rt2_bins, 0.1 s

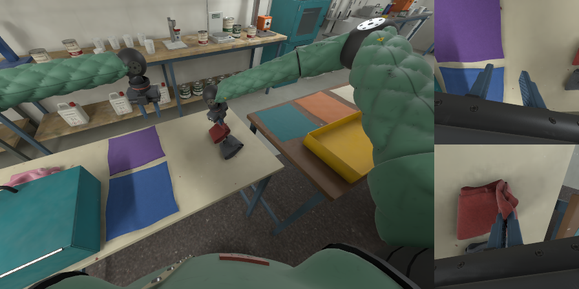R 789 -85 75, 22 -24 -94, 65 -69 33, 5. L 689 227 223, 0 0 -100, 10 -100 0, 44. Base. Head -5 48. Camera 136 -5 626, 66 -6 -75, -9 -100 0

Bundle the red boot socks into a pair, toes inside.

0 125 131 126 123 122 127 255 128 128 128 128 128 128 154 128 128 128 128 128
